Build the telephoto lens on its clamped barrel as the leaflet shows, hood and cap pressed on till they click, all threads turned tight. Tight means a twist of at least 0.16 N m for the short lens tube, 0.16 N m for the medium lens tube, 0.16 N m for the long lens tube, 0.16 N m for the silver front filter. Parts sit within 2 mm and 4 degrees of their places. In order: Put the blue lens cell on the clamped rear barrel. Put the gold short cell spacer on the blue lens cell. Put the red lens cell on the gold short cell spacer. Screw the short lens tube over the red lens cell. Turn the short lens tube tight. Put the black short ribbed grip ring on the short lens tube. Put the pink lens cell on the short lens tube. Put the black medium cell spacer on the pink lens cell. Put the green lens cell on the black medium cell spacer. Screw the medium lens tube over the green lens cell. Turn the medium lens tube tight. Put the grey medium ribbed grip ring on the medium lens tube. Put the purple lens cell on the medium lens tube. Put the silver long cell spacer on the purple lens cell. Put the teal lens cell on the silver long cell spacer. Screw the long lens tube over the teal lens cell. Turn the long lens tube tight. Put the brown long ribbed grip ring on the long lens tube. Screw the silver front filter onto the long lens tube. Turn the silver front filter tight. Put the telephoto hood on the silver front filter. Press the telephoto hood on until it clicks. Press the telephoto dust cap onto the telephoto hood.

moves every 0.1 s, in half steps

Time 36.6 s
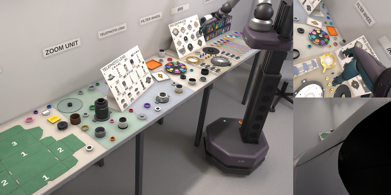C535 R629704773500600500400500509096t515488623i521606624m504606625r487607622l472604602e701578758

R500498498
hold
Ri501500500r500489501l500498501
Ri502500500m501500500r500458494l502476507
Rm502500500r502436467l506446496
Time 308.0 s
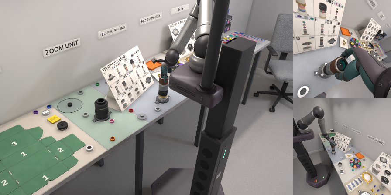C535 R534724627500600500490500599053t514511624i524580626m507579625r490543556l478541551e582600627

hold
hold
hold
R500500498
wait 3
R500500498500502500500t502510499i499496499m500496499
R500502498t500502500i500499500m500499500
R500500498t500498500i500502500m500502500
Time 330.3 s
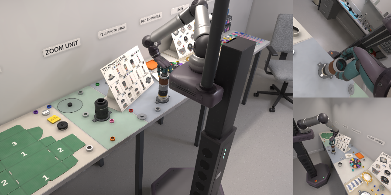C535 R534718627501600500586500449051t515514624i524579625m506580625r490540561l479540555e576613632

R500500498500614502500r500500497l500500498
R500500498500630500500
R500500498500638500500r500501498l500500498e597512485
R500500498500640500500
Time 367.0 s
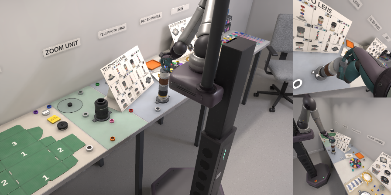C535 R534710628499600504457496590009t517528607i518560609m506545562r490543556l478542551e592584616

R500510498
R500510498
R500514498
R502516498
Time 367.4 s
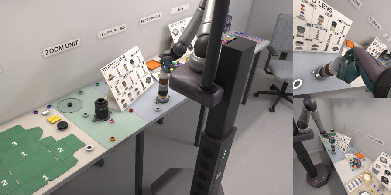C535 R534711627499600505457495590010t517528606i518561608m506545562r490543556l478542551e591585617

R500518498t498503499
R500520498t500505498i502490496
R500520498
hold
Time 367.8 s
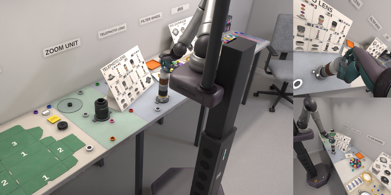C535 R534711627499600505457495590009t517529605i518562608m506545562r490543556l478542551e591586617

hold
hold
R498500502
hold
hold
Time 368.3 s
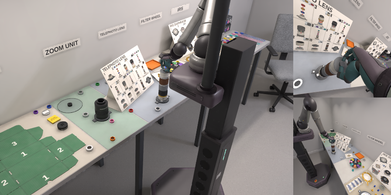C535 R534711627499600504457496590009t518530606i518562608m506545562r490543556l478542551e591585617

hold
R500500500
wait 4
R500500498
hold
hold
hold
R500510500t500502499i501493497
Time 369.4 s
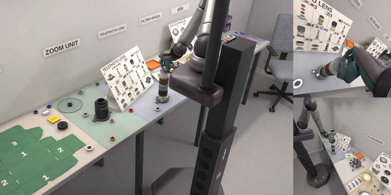C535 R534711627499600504457496590009t518530607i518561609m506545562r490543556l478542551e591585617

R500520500500502500500t500501500i500499500
Rt500498500i500502500
R500512502t500496500i500504500
R500496502t499491501i499509501m500499502r500499501l500499501
